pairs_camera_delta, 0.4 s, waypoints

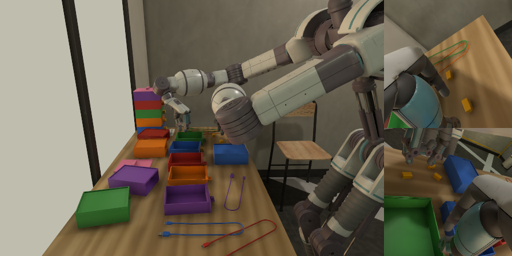R -51 2 1353, 4 95 30, 78 16 -60, 3, tips 21 41 153, 24 75 155, 9 54 93. L 154 9 1356, -9 95 29, 18 31 -93, 25, tips 21 -27 153, 22 -90 155, 9 -55 93. Base. Camera 509, -3 -95 -31

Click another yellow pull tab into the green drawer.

R: position x=+7 y=-19 z=+43 rotation rx=-0.7 ry=-22.0 rz=-7.1 grip=+1 thumb thumb_x=+0 thumb_y=+0 thumb_z=+0 index index_x=+0 index_y=+0 index_z=+0 middle middle_x=+0 middle_y=+0 middle_z=+0 | L: position x=+1 y=+0 z=+1 rotation rx=+0.0 ry=+0.1 rz=+0.0 grip=+1 thumb thumb_x=+0 thumb_y=+0 thumb_z=+0 index index_x=+0 index_y=+0 index_z=+0 middle middle_x=+0 middle_y=+0 middle_z=+0 | base forward=+0 left=+0 turn_left=+0.0
